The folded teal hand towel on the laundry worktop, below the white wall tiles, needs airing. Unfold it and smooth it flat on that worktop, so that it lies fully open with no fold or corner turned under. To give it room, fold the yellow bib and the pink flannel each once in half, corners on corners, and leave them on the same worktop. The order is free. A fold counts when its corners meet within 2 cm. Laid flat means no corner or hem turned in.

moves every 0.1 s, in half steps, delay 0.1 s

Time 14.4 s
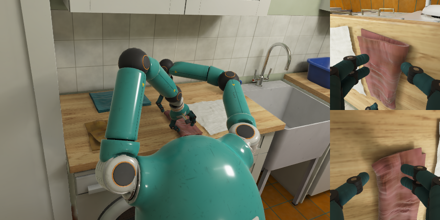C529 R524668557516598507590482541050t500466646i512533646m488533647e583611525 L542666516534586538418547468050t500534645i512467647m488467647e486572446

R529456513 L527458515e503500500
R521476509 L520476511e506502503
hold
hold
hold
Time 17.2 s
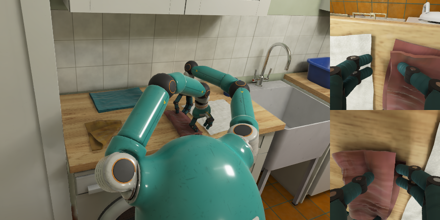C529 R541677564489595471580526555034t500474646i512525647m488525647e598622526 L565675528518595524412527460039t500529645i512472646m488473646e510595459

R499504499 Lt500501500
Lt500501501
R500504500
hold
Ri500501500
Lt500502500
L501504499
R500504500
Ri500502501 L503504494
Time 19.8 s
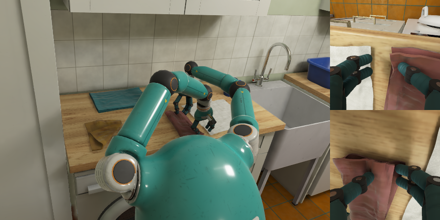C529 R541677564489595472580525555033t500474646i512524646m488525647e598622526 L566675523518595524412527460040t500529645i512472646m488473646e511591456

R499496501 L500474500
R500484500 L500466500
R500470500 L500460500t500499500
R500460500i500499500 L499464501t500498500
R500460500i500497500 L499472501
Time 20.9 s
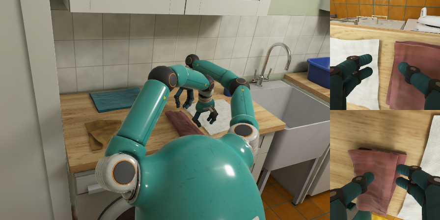C529 R541668564489595471580526555034t500474646i512525647m488525647e597619526 L566664522519595524412527460040t500529646i512472646m488473646e509586454

R501506501513508498500i500495500
R503514503520516497500t500505500i500495500
R506526503524520495500t500502500i500498500m500499500
R504532501523516497500t500504499i500497499m500497499
R500532500518512498500t500502500i500497500m500498500
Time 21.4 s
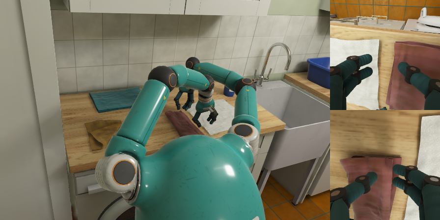C529 R542672565490599487586515548023t500479646i512520647m488520647e603618524 L566664522519595524412527460040t500529646i512472646m488473646e509586454

R500530500513510498500t500504499i500497499m500497499
R500528500t500507498i500495499m500494499
R500520500t500500501i500499500m500499500
Rt500498501
R500502500m500503501
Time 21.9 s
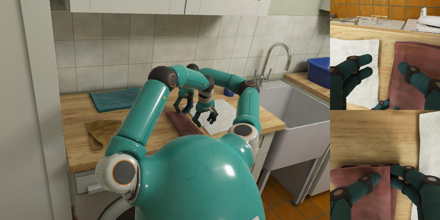C529 R542678565490599495589511544013t500485644i512516646m488515646e608619523 L566664522519595524412527460040t500529646i512472646m488473646e509586454

Ri500502501
Rt500498501m500503501
hold
R500504500
Rt500498500
Rm500503501
R500504500i500502501
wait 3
R499504499t500504500i500495500m500496500
R497504497t500505500m500495500
R494504497i500495500
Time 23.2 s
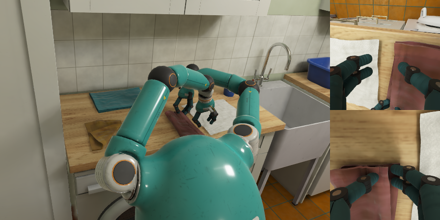C529 R542678565490599495589511544016t500482645i512516647m488516647e608619523 L566664522519595524412527460040t500529646i512472646m488473646e509586454

R494504497t500505500i500495500m500495500
R494504497t500501500i500499500m500499500
Rt500505498i500496498m500496498
Rt500509496i500492497m500493497
Rt500511496i500491497m500491497
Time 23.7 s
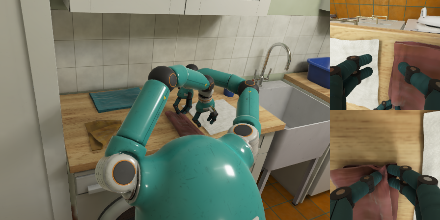C529 R541679565490599495589511544009t500486645i512512647m488512646e607619524 L566664522519595524412527460040t500529646i512472646m488473646e509586454

R499498499t500510496
R499494499
R500490500i500493497
R500490500
Rm500495498
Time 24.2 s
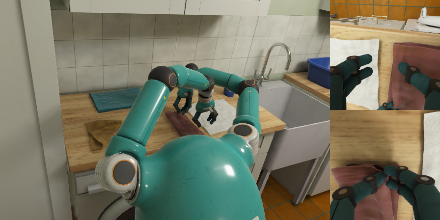C529 R540677564490599495589511545000t500493643i512505644m488508645e607619524 L566664522519595524412527460040t500529646i512472646m488473646e509586454

hold
hold
R501496501
R503492503
R507492504
R510498507
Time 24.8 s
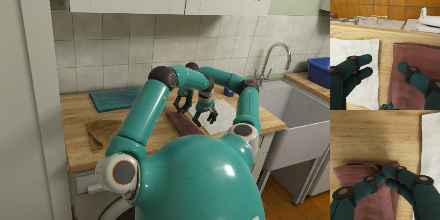C529 R541676565490599495589511545000t500493643i512503643m488508645e607618523 L566664522519595524412527460040t500529646i512472646m488473646e509586454

R509502508
R509506508i500499500
R506506506t500501499i500503501m500499499
R506504503t500493502i500510503m500506501
R506500503t500488503i500515503m500511502
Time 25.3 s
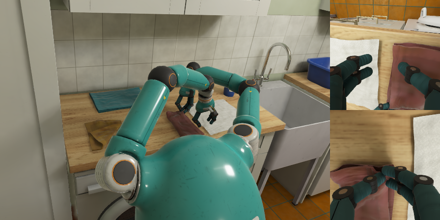C529 R543676566490599495589511545000t500493643i512503644m488508645e608619523 L566664522519595524412527460040t500529646i512472646m488473646e509586454

R506496503t500487503i500515503m500511502
R504488501i500510501m500509501
R501480501t500496500i500504500m500504500
R500470500t500499500m500501500
R496464499
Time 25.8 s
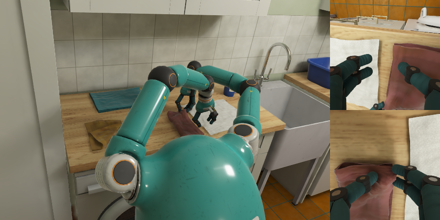C529 R544674567490599495589511545023t500479646i512519647m488519647e608618523 L566664522519595524412527460040t500529646i512472646m488473646e509586454

R494466497
R493474496
R496486496
hold
R500500500
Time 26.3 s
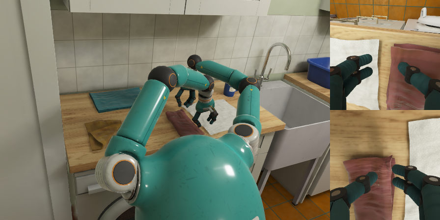C529 R543667566490599495589511544022t500479646i512519646m488519647e607615523 L566664522519595524412527460040t500529646i512472646m488473646e509586454

hold
hold
R481498488501502499500t500498500i500502500m500502500 L483494489499506501500t500504500i500496500m500495500
R460494473501504499500 L463490475497510503500t500505500i500495500
R435490458501508499500 L440484462499516504500m500495500
R421488449501512496500 L424482452497520506500
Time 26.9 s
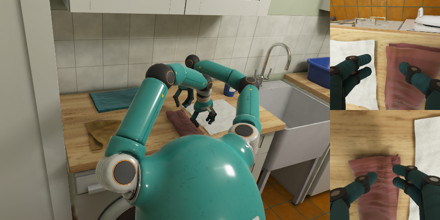C529 R540667565491599496589510544024t500479646i512520646m488520647e605615523 L564664521518596523411526462043t500531646i512471646m488471646e506583453

R415490444501512496500 L417482448496522507500
R414492443503512497500e442482503 L415484447495522509500e419464478
R415494444503512497500e438482501 L418486447495524509500e408476481
R414494443503512497500e432486499 L418488447496524507500e398488485
R414496443501512499500e428490497 L415490447496522507500e394498487
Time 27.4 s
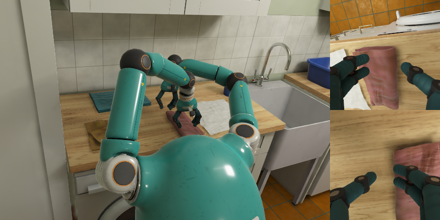C529 R519664551493600498594507535026t500478646i512521647m488521647e591612525 L544659508517597517404520479050t500534646i512467646m488467646e485572447

R415496444501512499500e423490493 L415492447495522509500e394506484
R415498444500512497500e419492489 L418494447495524509500e399512481
R414500443501512496500 L418496447496524507500e400520477
R414500443503512497500 L417498445496522507500e402526475
R415504444503510497500 L415502447495522509500e409528471
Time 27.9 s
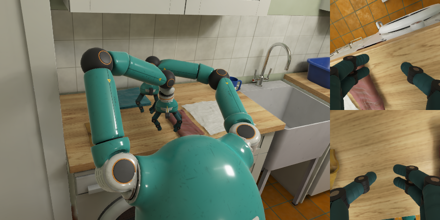C529 R494663534497600500597503523026t500478646i512521647m488521647e569609522 L519657492513599511401513503050t500534646i512467646m488467646e456574442

R415504444503510497500 L417500448495524509500e420522462
R415508444503512497500 L417504445495524509500e420532459
R414506443503512500500 L417502445496522507500e424530452
R414512443501512499500 L417504445496522507500
R415510444503512497500 L418504447496522507500
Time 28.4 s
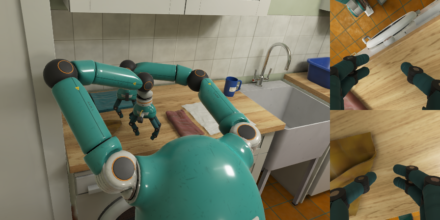C529 R471665519500600503599500512026t500478646i512521647m488521647e546609513 L496657477508600505403506523050t500534646i512467646m488467646e433582431

R418514444503512497500 L421508447495522509500
R422514448503510497500 L425506451496522507500
R431514456503508500500 L435506458496518507500
R447510466503508500500 L450506466497514506500
R461508477 L464506477499510504500
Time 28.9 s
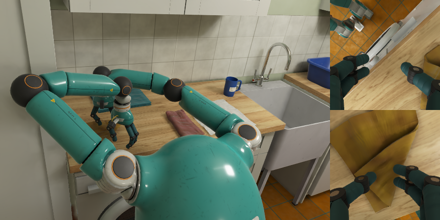C529 R450668505503600505600497502026t500478646i512521647m488521647e522614493 L475659464502600501409501542050t500534646i512467646m488467646e419588415

R478504488 L481504488499506501500
R494502497500502500500
hold
R501500501500500500500
hold
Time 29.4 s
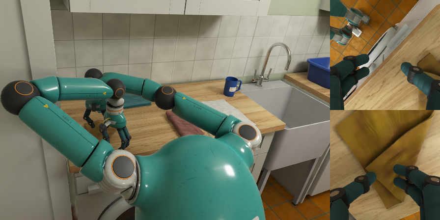C529 R445669502504600505600496499026t500478646i512521647m488521647e515617483 L470660461500600500411500546050t500534646i512467646m488467646e416590410

R499500499
R501506501
R503518506
R504528507
R503528503
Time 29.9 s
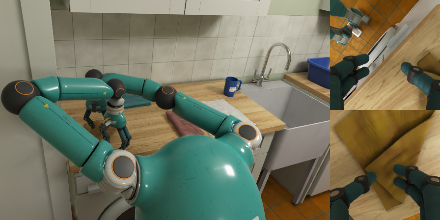C529 R445671502504600505600496500026t500478646i512521647m488521647e516618485 L470660461500600500411500546050t500534646i512467646m488467646e416590410

R501524501
R500522500501500501500
R500518500
hold
R499502501
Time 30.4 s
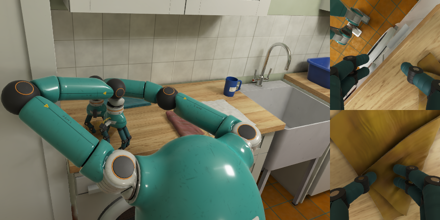C529 R445677502503600506600497500026t500478646i512521647m488521647e517620488 L470660461500600500411500546050t500534646i512467646m488467646e416590410

hold
hold
R500502500
hold
R500504500
R500504500
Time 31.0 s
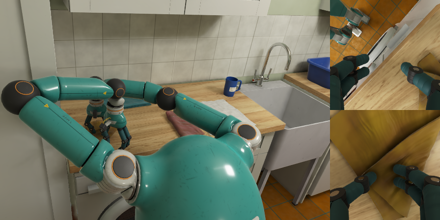C529 R445678503503600506600497500026t500478646i512521647m488521647e517620488 L470660461500600500411500546050t500534646i512467646m488467646e416590410

R500506500
hold
hold
R500502500
Rt500500499
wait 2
R503502500t500504500i500495500m500495500
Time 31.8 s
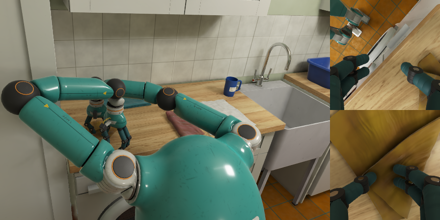C529 R445678502503600506600497500026t500478645i512521646m488521647e517621488 L470660461500600500411500546050t500534646i512467646m488467646e416590410

R504502501
R504502501m500495500
R504502498t500504500i500495500m500495500
R504502498t500504500i500495500m500495500
R504502501t500504500i500495500m500495500
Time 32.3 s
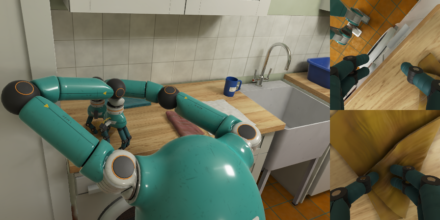C529 R446678502503600506600497500018t500481645i512516646m488516647e519620490 L470660461500600500411500546050t500534646i512467646m488467646e416590410

R504502501t500504500i500495500m500495500
R504502501t500504500
Rt500504500
Rt500501499i500498499
Rt500506498i500495498m500495498
Rt500510496i500491497m500492497
Rt500511496i500491497m500491497
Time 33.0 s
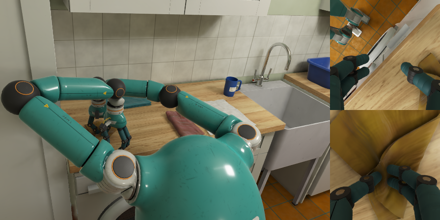C529 R447678503503600506600497500007t500486645i512511646m488510647e520619492 L470660461500600500411500546050t500534646i512467646m488467646e416590410

hold
hold
R501496499i500492497
R503490497
R504482498m500493497
R506476500
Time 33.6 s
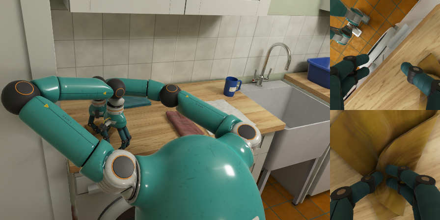C529 R448677502503600506600497500003t500488645i512509646m488508646e520619492 L470660461500600500411500546050t500534646i512467646m488467646e416590410

R506474500
R506478497
R504486498
hold
R500500500
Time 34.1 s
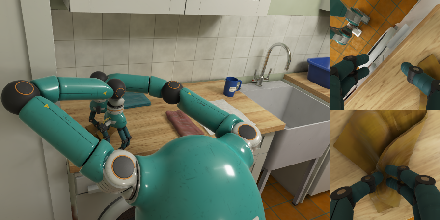C529 R449672502503600506600497500003t500488645i512508646m488508646e522615493 L470660461500600500411500546050t500534646i512467646m488467646e416590410

hold
R501498499
R514490497
R530480492
R542478491
R546484489
R544490489499500499500
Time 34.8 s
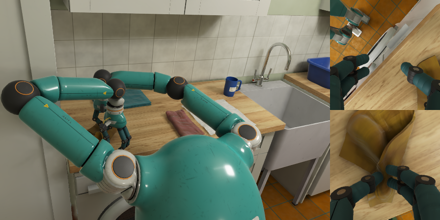C529 R453669501503600506600497500003t500488645i512508646m488508646e527611498 L470660461500600500411500546050t500534646i512467646m488467646e416590410

R538496489
R524498492
hold
hold
hold
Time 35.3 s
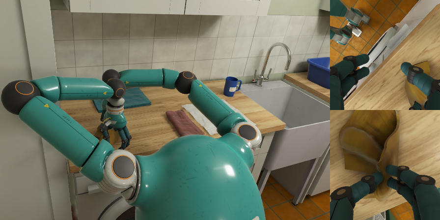C529 R462667499503600506600497500003t500488645i512508646m488508646e535608504 L470660461500600500411500546050t500534646i512467646m488467646e416590410

hold
L483500512506498503500t500496500i500504500m500504500
L464502526513498507500t500495500i500510500m500510500e494504483
L450504538520496508500t500495500i500505500m500506500e491508478
L443508545524496509500t500495500i500505500m500505500e487512473
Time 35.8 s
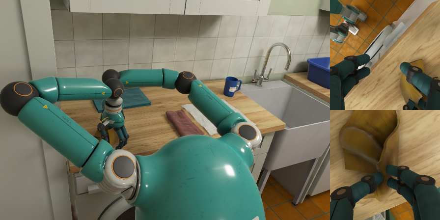C529 R462667498503600505600497500003t500488645i512508646m488508646e534609504 L467660464498600504411496545044t500532646i512470646m488470646e416590409

L440514548529494511500t500495500i500503500m500503500
L442520547530494512500t500499500i500501500m500500501
L450524544531494513500t500496499i500503500m500503500
L458528538531494513500t500498500m500502500
L470528532529496511500t500495499i500503499m500503499
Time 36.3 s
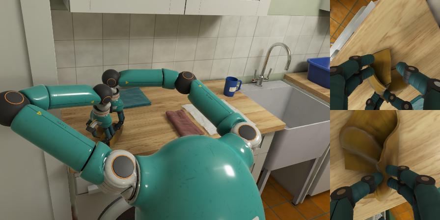C529 R462667498503600505600497500003t500488645i512508646m488508646e534609504 L452664476488595529410477537034t500527646i512475646m488475647e412595403

L479526525524496509500t500499500i500501500m500501500
L488526519516498507500
L492526514509500503500
L495528511
L496528507e502506516
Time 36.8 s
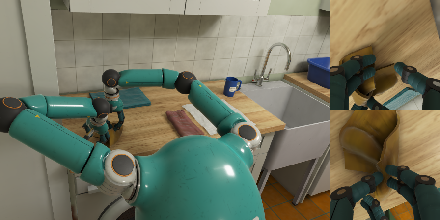C529 R462667499503600505600497500003t500488645i512508646m488508646e534609504 L446671483481587545411465530029t500524645i512477646m488477647e409600403

L497518503e503498508
Le501498501
hold
hold
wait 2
L499504501i500499500
